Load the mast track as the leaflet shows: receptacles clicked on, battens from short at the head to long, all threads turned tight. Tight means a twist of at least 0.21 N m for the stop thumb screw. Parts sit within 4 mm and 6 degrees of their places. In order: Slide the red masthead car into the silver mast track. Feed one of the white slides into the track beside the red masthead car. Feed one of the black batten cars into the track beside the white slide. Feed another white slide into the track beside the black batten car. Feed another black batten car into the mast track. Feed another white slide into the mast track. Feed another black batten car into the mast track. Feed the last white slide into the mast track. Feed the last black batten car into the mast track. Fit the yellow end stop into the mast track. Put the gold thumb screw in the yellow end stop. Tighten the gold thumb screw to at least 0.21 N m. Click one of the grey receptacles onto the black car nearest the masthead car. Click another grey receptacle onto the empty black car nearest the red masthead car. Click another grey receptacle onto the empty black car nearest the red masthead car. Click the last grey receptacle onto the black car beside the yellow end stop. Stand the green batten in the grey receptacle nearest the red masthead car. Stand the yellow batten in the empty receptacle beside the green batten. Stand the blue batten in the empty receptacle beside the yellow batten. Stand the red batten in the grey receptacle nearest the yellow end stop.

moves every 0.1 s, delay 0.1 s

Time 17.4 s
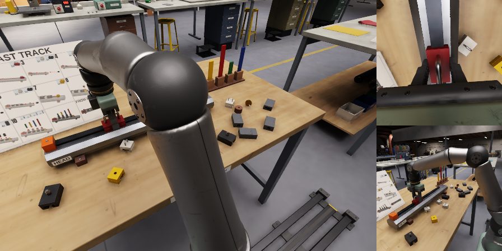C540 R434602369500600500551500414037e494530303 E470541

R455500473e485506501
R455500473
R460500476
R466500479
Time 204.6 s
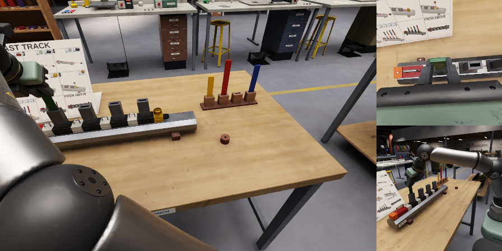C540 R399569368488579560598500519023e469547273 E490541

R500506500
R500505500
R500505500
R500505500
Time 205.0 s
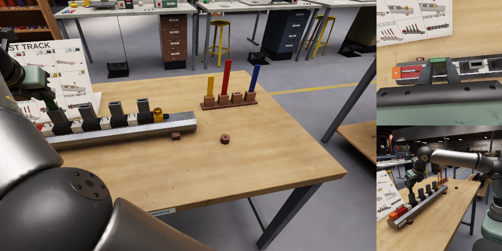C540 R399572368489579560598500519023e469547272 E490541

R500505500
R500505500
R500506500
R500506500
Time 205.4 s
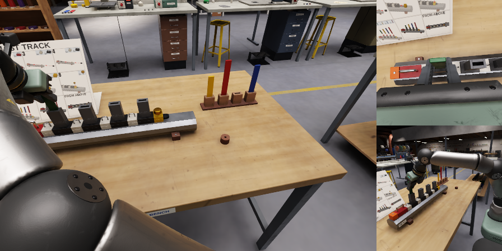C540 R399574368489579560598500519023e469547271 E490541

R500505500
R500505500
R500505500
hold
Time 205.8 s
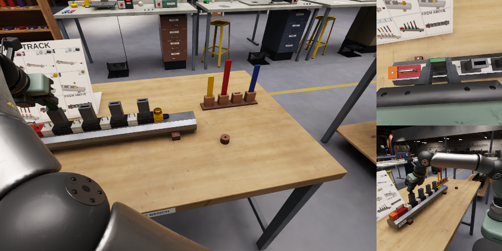C540 R399576368489579560598500519023e469547270 E490541

hold
R500500500
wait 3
R500500500500500500523
hold
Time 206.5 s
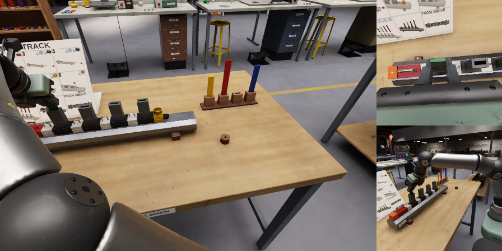C540 R399576368489579560598500519023e469547270 E490541

hold
hold
hold
R500496496
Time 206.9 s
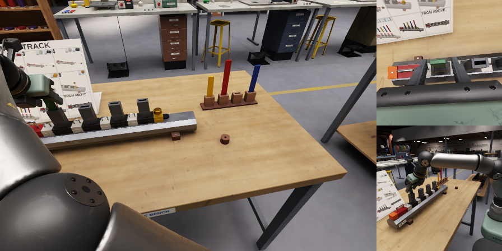C540 R399577368489579560598500519046e469547270 E490541

R502489491
R505478485
R510468482
R520462485
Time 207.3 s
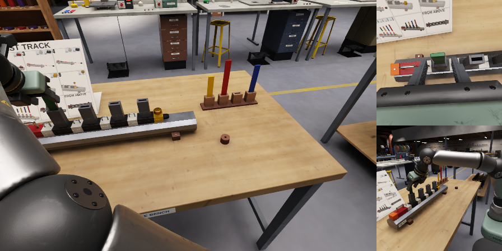C540 R400571364488579560598500519046e471545268 E490541

R531461491
R545470500
R554481508
R558490513e540477492
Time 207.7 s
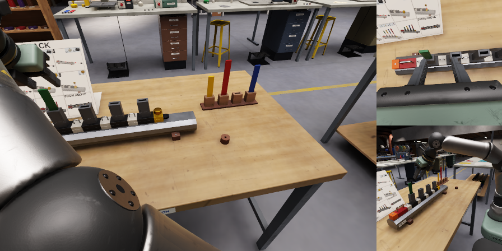C540 R413556360488579560598500519046e482536265 E490541

R558498516
R558504518
R559508520500500499500
R558511521
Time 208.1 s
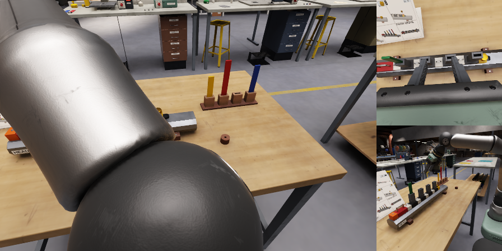C540 R439554367488579560598500519046e501527263 E490541

R556512521500500500500
R548512519
R539512517
R536512516
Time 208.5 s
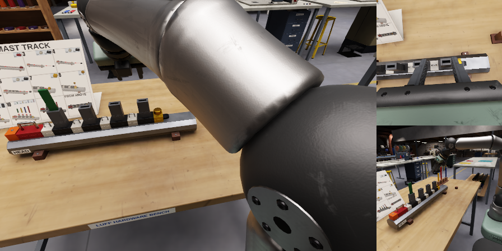C540 R463559376488579560598500519046e525522269 E490541

R545514519
R552517523
R553519525
R550520525e529507509
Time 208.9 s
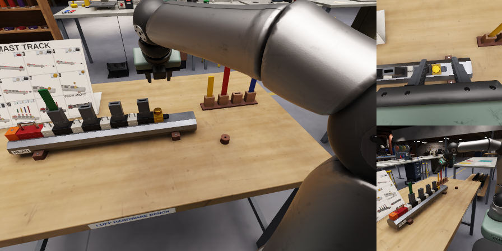C540 R485567386488579560598500519046e549523279 E490541

R550521526e528508511
R551523528e527509513
R550524529e526510515
R548525531e526513519
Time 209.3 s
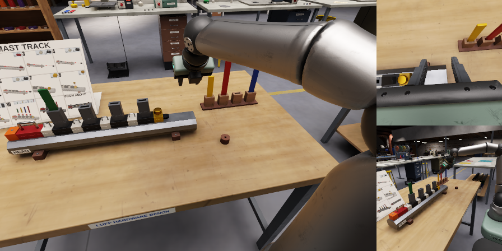C540 R505575396488579560598500519046e558526283 E490541

R542525532
R534525531
R522519525
R512513517
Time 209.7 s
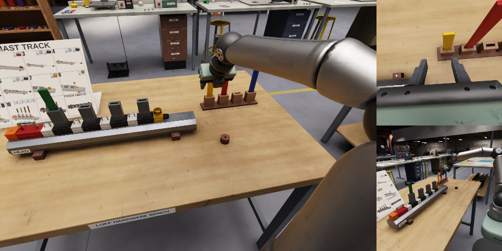C540 R523587410488579560598500519046e569533293 E490541

R504506509
hold
hold
hold
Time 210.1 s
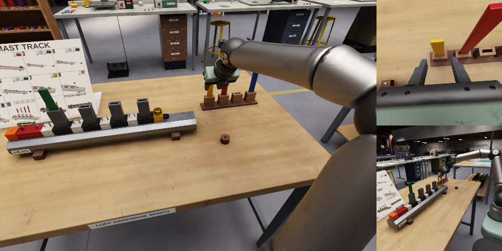C540 R526590415488579560598500519046e571535298 E490541

R499507505
R498515511
R496522517500499500500
R496524518
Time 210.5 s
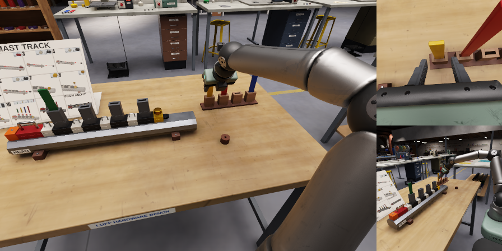C540 R525596419488579560598500520046e571537303 E490541

R497519514
R498511508
hold
R500501501
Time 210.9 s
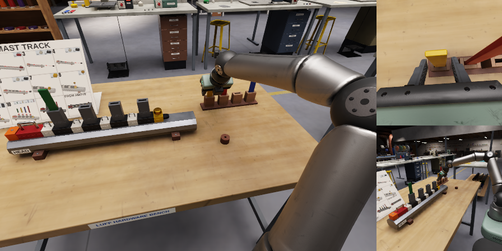C540 R524602423488579560598500520046e571540308 E490541

hold
R500501500500500500460
R500501500500500500460
R500500501500500500474
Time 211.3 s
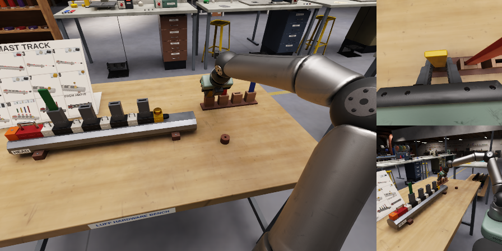C540 R525602423488579560598500520023e571540308 E490541

hold
hold
R500500500
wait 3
Re492495497
Re487491496
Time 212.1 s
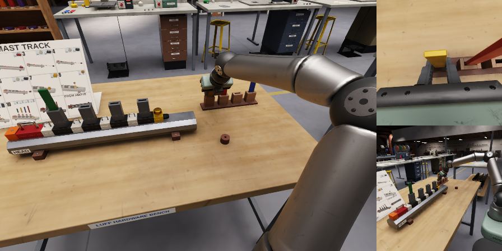C540 R525602424488579560598500520023e569539307 E490541

R500498500
R501493500e495496497
R500484500
R499474500
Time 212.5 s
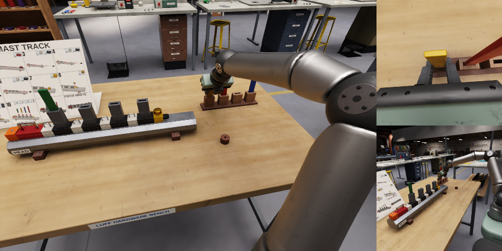C540 R525599423488579560598500520023e566537306 E490541

R500468498
R500464495
R497464486
R489465473
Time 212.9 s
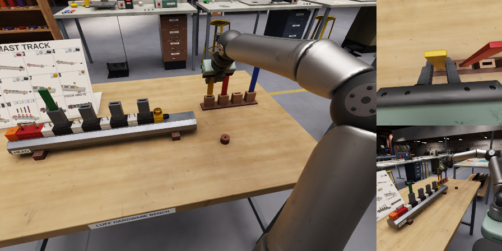C540 R524586422488579560598500520023e566536303 E490541

R478467464
R467472460
R458478460
R453483463
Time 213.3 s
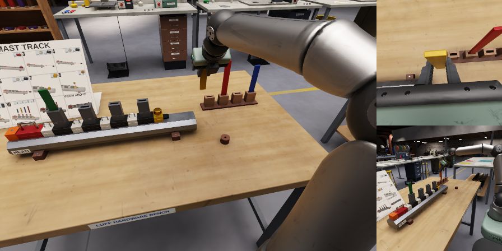C540 R511571404488579560598500520023e556526286 E490541

R450486466
R447487467
R446488468
R445490470
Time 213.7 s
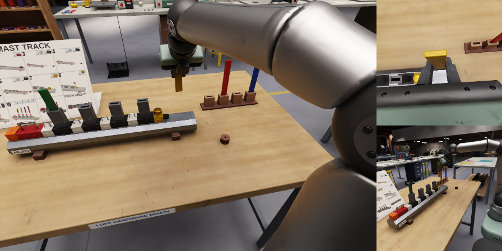C540 R491566391488579560598500520023e545523278 E490541

R444491472
R443492473
R441494475
R441495477
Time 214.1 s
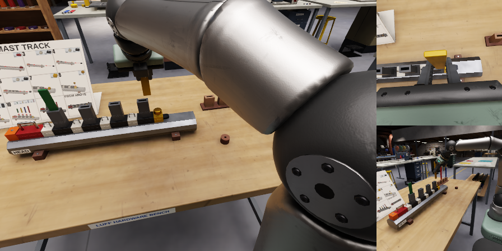C540 R462561377488579560598500520023e522522269 E490541

R440497480
R441498483
R441501489
R443505497
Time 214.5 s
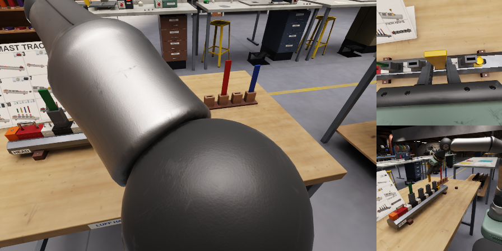C540 R439561370488579560598500520023e505525265 E490541

R452509504
R468508508
R484505507
R494502504
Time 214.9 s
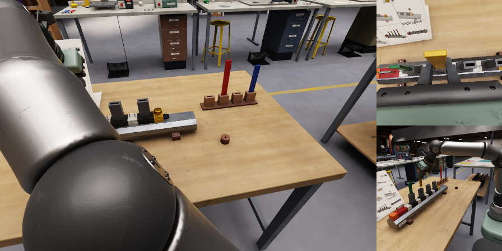C540 R421564372488579560598500520023e485534269 E490541

hold
R500499500
hold
R500501500500501500500
R501503500
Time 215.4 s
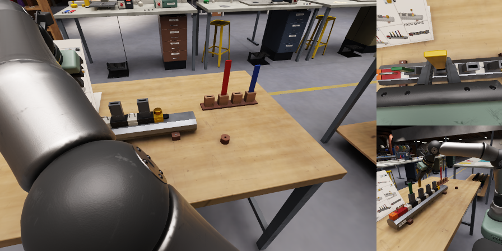C540 R420564372488579560598500520023e485535270 E490541

R501504499
R501505499
R500506500500501500500
R500505500
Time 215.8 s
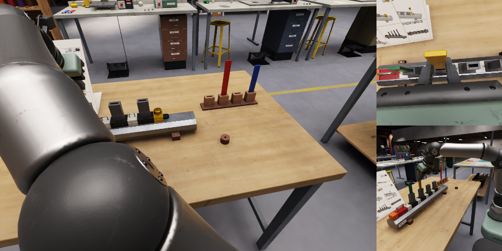C540 R421567372489579560598500518023e485535269 E490541

R500505500
R500505500e497502497
R499506500
R500505500
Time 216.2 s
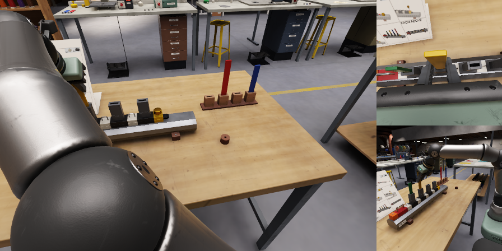C540 R420569372489579560598500518023e484535268 E490541

R501505500
R500505500
R500505500
R500506500
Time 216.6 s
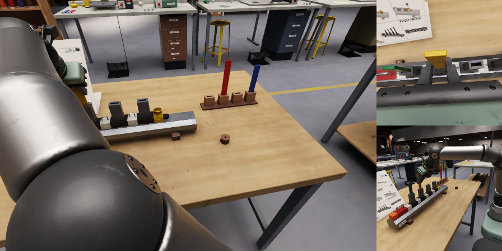C540 R420571372489579560598500518023e484535267 E490541

R500505500
R500505500
R500505500
R500505500
